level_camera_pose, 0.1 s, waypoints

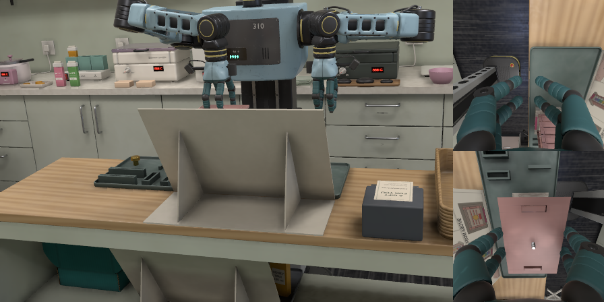R -43 366 1552, 0 100 0, 31 0 95, 89, tips 18 -45 130, 19 60 130, -19 60 131, -19 -45 131. L 245 380 1562, 0 100 0, -31 0 -95, 19, tips 19 18 131, 19 -18 131, -19 -17 131, -19 17 131. Base. Camera 555, -2 30 95, 100 7 0
R489591638500600500531500595089t500500500i500500500m500500500r500500500 L561595640500600500469500405019t500500500i500500500m500500500r500500500 B500500500

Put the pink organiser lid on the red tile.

R489591638500600500530500595112t500478500i500507501m500507501r500477500 L561595640500600500469500405020i500499500r500499500
